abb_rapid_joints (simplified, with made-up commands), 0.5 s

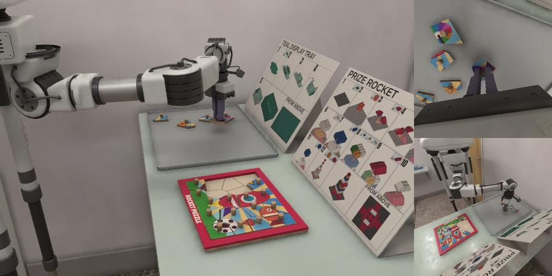R joints 24 94 -88 95 93 -92 41, 737 212 60, 1 0 -100, 50 -87 1, 11. Torso joints 545. Base. Camera 472 -994 526, 17 90 -41, 98 -19 -2
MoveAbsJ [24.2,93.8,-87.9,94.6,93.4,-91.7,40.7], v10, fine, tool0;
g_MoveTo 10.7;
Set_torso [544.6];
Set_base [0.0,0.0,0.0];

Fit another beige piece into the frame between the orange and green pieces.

MoveAbsJ [42.3,94.0,-85.5,107.4,95.0,-92.9,45.6], v300, fine, tool0;
g_MoveTo 0.0;
Set_base [0.0,-0.1,0.0];
